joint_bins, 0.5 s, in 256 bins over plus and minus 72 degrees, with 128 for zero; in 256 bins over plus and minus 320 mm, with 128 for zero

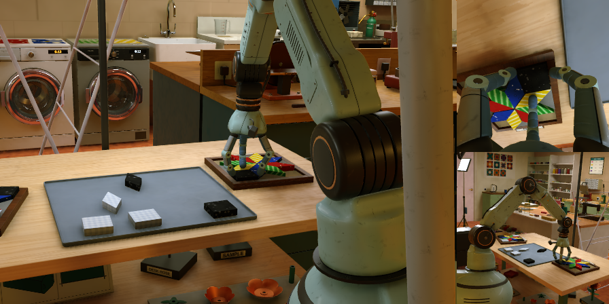R joints 69 35 96 12 47 -60, 172 -493 892, 0 1 -100, 96 -29 -1, 62, tips 0 -39 146, 34 20 147, -34 20 147. Torso joints 244. Base. Camera 82 788 1314, 10 -95 -29, -99 -11 4

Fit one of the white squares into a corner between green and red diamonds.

123 119 134 127 130 134 113 128 128 128 128 128 128 128 128 128 128 128 128 128
